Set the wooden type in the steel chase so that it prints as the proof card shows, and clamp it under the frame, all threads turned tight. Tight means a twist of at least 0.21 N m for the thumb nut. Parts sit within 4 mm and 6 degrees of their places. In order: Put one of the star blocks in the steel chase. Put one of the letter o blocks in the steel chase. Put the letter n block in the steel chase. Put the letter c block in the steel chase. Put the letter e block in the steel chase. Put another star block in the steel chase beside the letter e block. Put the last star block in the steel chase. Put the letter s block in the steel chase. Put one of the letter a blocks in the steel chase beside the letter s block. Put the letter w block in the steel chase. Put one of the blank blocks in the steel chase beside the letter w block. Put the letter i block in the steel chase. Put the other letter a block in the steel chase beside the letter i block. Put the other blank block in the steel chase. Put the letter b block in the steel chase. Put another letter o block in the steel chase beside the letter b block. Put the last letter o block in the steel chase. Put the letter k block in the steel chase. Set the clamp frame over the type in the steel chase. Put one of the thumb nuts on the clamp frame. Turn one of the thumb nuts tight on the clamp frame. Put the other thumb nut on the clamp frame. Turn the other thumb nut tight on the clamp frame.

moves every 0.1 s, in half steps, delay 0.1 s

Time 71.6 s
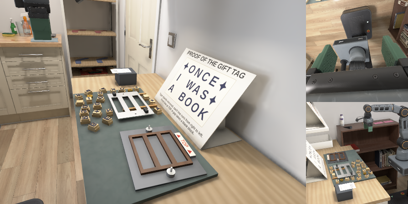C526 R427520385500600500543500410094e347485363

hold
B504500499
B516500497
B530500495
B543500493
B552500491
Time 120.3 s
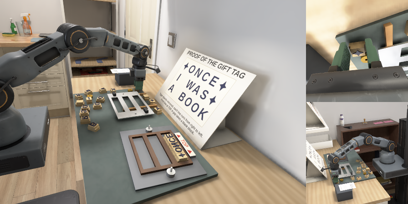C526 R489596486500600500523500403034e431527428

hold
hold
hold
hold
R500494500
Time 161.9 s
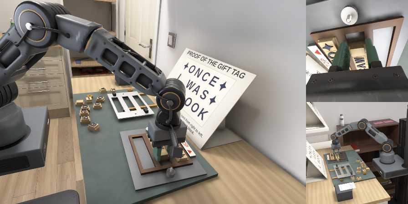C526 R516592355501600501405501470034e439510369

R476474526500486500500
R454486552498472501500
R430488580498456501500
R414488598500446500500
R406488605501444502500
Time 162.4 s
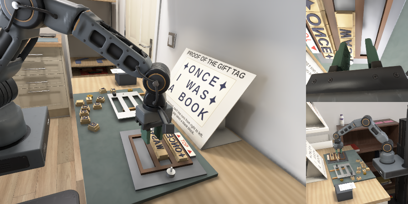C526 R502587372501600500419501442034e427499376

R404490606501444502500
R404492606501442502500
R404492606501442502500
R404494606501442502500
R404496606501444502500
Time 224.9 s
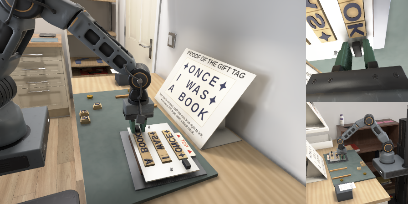C526 R495594386501600499405501469026e425497382

R500460500
R492450509500500500509
R478468522
R459488545
R438492568
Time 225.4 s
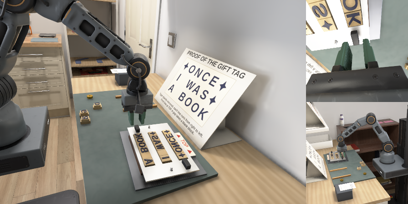C526 R491586390501600499405501469028e418493383

R420492586501498502500
R416492590
R416494590
R414496591
R412496592
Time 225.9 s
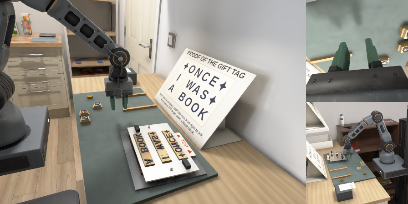C526 R470585413501600499405500468035e403488388

R415498593501498502500
R415498593
R415500593
R414502591
R416502590
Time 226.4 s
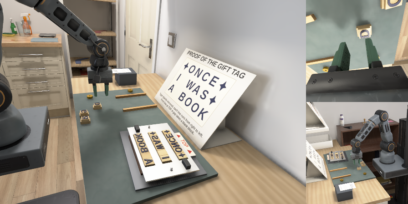C526 R449584435501600499405500467035e396487391

R429502578
R448504558501498502500
R471512533
R489520513
R498520504503500501500
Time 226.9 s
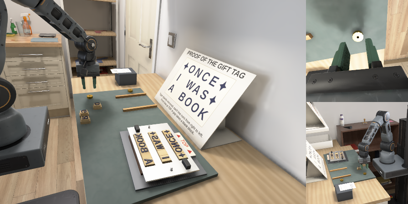C526 R433586453500600499406500467035e394488397

hold
hold
hold
R500516500500492500500
R500532500501486502500
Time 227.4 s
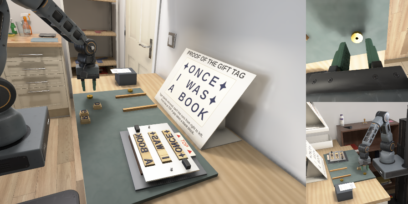C526 R433588453500600500406500466035e395488398

R500538500501488502500
R500534500500496500500
R500526500
R500520500500500500479
hold
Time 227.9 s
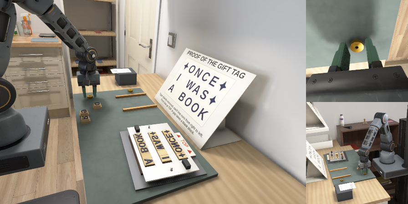C526 R433597453499600500408499460035e398490403

hold
hold
hold
hold
R500496500
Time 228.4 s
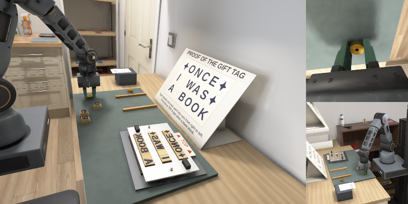C526 R433598453499600500408499460027e398490403

R500474500
R503450498500498500500
R513444483500484500500
R530456464500464500500
R554476434500436500500
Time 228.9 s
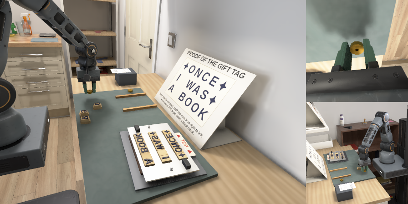C526 R435588451499600500412500452027e395487396

R572492410500414500500
R580500398500404500500
R582502397500402500500
R581498400499402498500
R581494400499402498500
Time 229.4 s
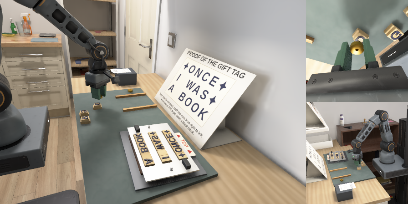C526 R454587426499600501475500403027e398487389

R582492395499400498500
R586492393499398498500
R586490393499398498500
R586492393500396500500
R586494393500396500500
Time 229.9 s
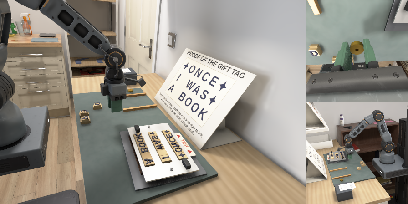C526 R476584398499600501564501423027e409489383

R586494393499396498500
R586494393499396498500
R586496393499396498500
R587498394499398498500
R587498394499398498500
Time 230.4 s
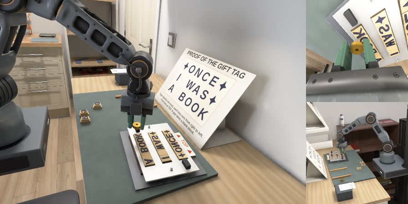C526 R499582369499600500600501509027e425498374

R585498395500398500500
R582500397502400499500
R566502418501420497500
R546502443499446498500
R525510472499472498500
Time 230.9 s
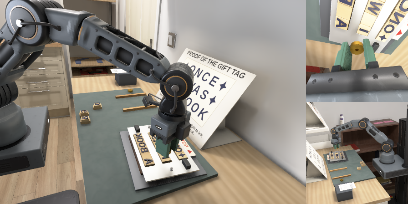C526 R519581344499600500560500580027e440513363

R508522491500490500500
R502518499
R501508502
hold
hold
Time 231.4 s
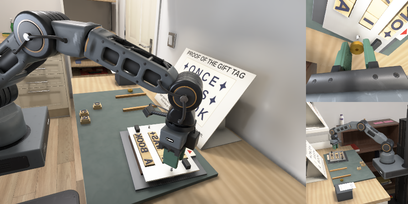C526 R521585342499600500553500585027e442516363

R501512502499500498500
R499522503
R499522503
R501514502
R500512500
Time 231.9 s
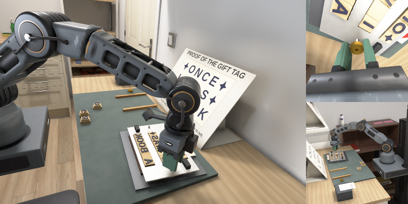C526 R521588342500600500553500585027e443516363

R500512500
R500512500
R500510500500508500500
R500506500500548500500
R500504500500592500500
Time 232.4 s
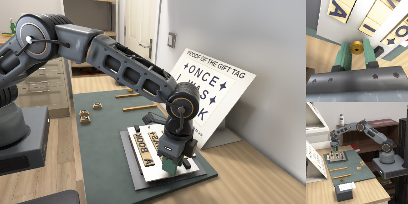C526 R521591342500600500558500581027e443517363

R500504500500612500500
R500504500500618500500
R501504502500618500500
R501504502500618500500
R501504502500618500500
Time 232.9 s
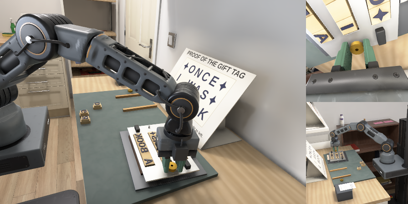C526 R521591342500600500600500490027e443517363

R501504502500618500500
R501504502500618500500
R503504501500618500500
R503506501500618500500
R503506501500618500500
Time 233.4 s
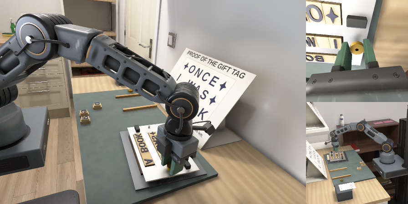C526 R521591342500600500537500407027e443517363

R503506501500618500500
R502506499500618500500
R502506499500618500500
R502506499500618500500
R502506499500618500500
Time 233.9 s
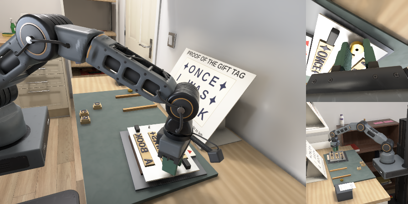C526 R521591342500600500434500424027e443517363

R502506499500618500500
R502506499500618500500
R502506499500618500500
R500506500498618501500
R500506500498618501500
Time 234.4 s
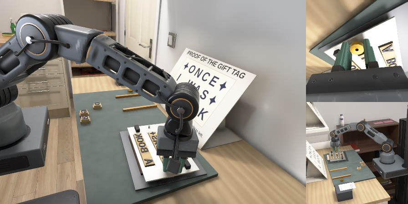C526 R521591342500600500403500524027e443517363

R500506500500618500500
R500506500500618500500
R500506500500618500500
R500506500500610500500
R500506500500570500500
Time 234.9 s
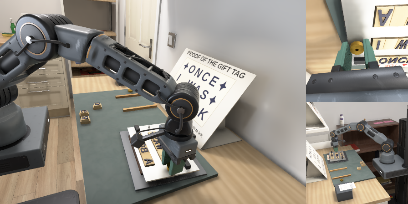C526 R521591342500600500466500594027e443517363

hold
hold
hold
R500506500498502501510
R500506500498502501506
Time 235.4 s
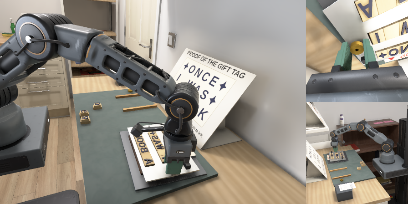C526 R521591342500600500496500600027e443517363

R500506500501500502500
hold
hold
hold
R500498500500474500500
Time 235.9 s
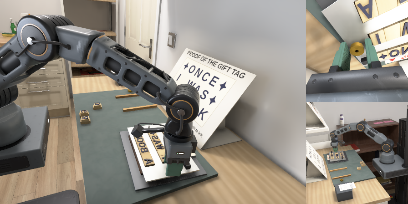C526 R521592342500600500496500600033e443517362

R500498500500430500500
R500500500500400500500
R500500500500390500500
R500500500500388500500
R500500500500388500500
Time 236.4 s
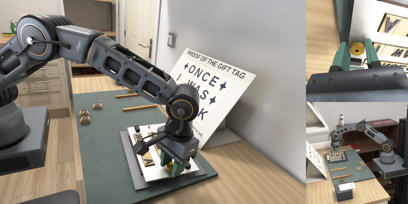C526 R521592342500600500422500562033e443517363

R500500500501386502500
R500500500501386502500
R500500500503386501500
R500500500502388499500
R500502500500388500500
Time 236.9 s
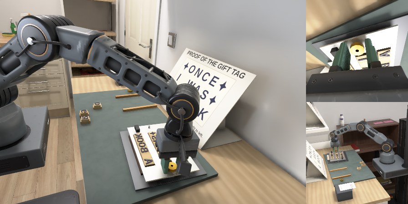C526 R521592342500600500408500462033e443517362

R500500500500388500500
R500500500501388502500
R500500500503388501500
R500502500502388499500
R500500500500386500500
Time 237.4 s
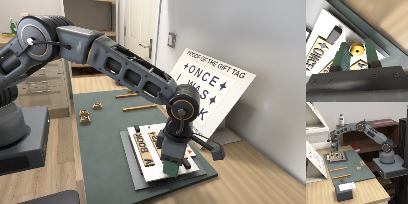C526 R521592342500600500488500401033e443518362

R500500500500388500500
R500500500500388500500
R500500500500386500500
R500500500500386500500
R500502500501388502500
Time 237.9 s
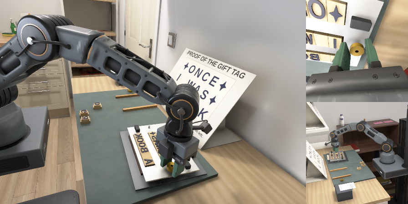C526 R521592342500600499580500441033e443517363

R500500500501388502500
R500500500502388499500
R500500500502386499500
R500500500500386500500
R500500500500388500500
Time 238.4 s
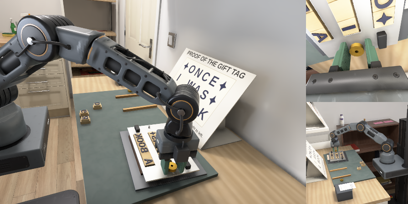C526 R521592342500600500591501541033e443518363

R498500501500414500481
R500500500500458500500
hold
hold
hold
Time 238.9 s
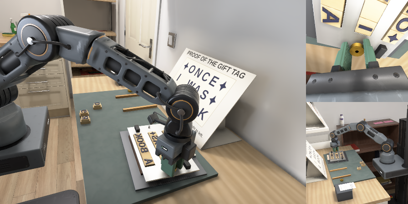C526 R521592342500600499568501573027e443517363

hold
R500500500500524500500
R500500500500570500500
R500500500500602500500
R500500500500612500500
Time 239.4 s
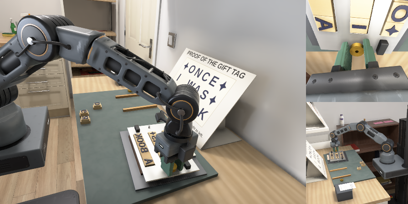C526 R521592342499600500589501546027e443518363

R500500500500612500500
R501500502500612500500
R501500502498614501500
R501500502498612501500
R501500502499612498500
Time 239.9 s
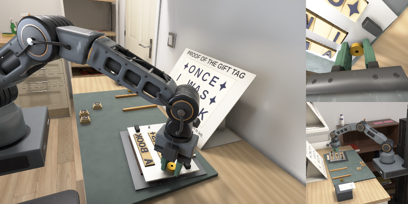C526 R521592342499600500584501445027e444518362

R501500502499614498500
R500500500500614500500
R500500500500612500500
R500500500500612500500
R500500500498612501500
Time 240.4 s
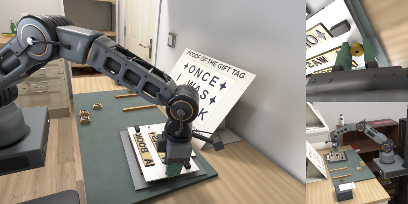C526 R521593342500600500494500400026e443518362

R500500500498614501500
R500500500498614501500
R500500500498612501500
R500500500498612501500
R501500502498612501500
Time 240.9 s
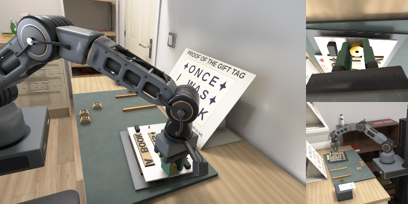C526 R521593342500600500406500466025e443518362

R501498502498612501500
R501498502498614501500
R501498502498614501500
R501498502498612501500
R501498502498612501500
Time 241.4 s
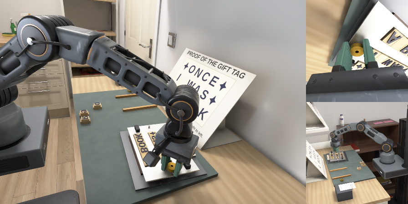C526 R521593342499600500418499557025e443518362

R501498502498612501500
R501498502497612499500
R500498500499588498510
R500498500500544500508
hold
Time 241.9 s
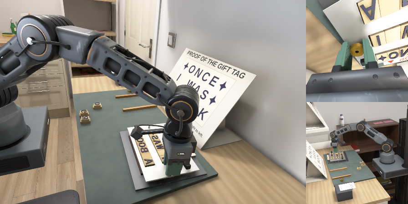C526 R521593342499600500496500600025e443518362

hold
hold
hold
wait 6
R500500500499454498500
R500500500499406498500
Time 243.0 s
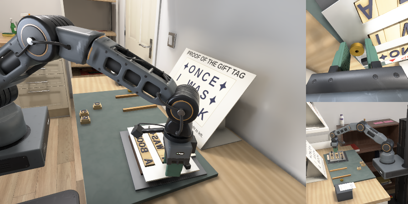C526 R521592342499600500492500600033e443517362

R500500500500388500500
R500500500500386500500
R500500500500386500500
R500498500500388500500
R500500500500388500500
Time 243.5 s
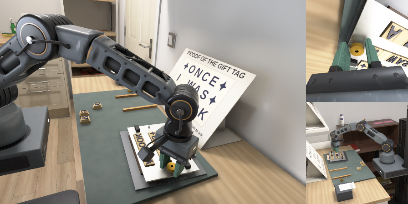C526 R521592342500600499410500543033e443517363

R500500500500388500500
R500500500501388502500
R500500500501386502500
R500500500500386500500
R500500500500388500500
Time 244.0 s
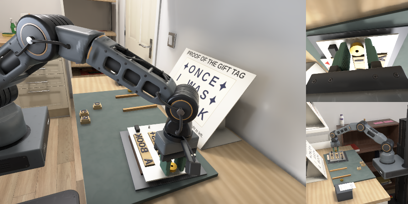C526 R521592342500600500412500452033e443517363

R500500500500388500500
R500500500500388500500
R500498500500388500500
R500500500500386500500
R500500500500388500500
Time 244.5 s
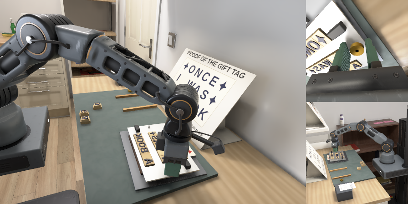C526 R521592342500600500509500400033e443517363

R500500500500388500500
R500498500498386501500
R500500500498386501500
R500500500500388500500
R500500500500388500500
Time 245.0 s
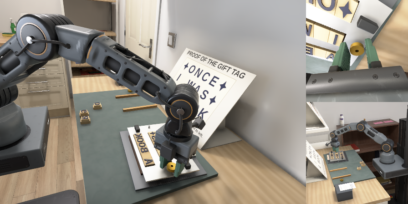C526 R521592342500600499587500450033e443517363

R500500500500386500500
R500500500500388500500
R500500500500388500500
R500500500500396500481
R500498500500434500500
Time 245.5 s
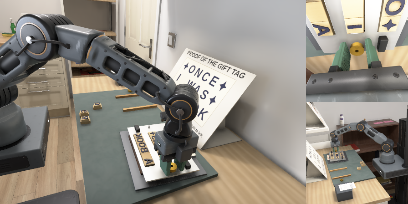C526 R521592342500600500581500559033e443517363

hold
hold
R500500500
hold
R500500500500508500500
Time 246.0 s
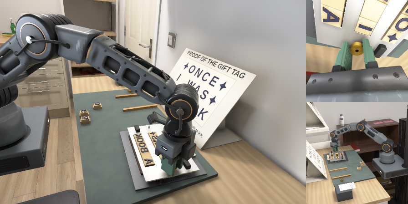C526 R521592342500600500568500573025e443517363

R500500500500546500500
R500500500500588500500
R500500500500610500500
R500500500500614500500
R500500500500612500500
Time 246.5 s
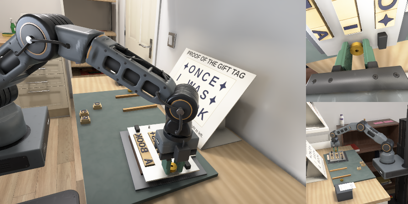C526 R521592342500600500600500505025e443517363

R500500500500612500500
R500500500500614500500
R500500500500612500500
R500500500500612500500
R500500500500614500500
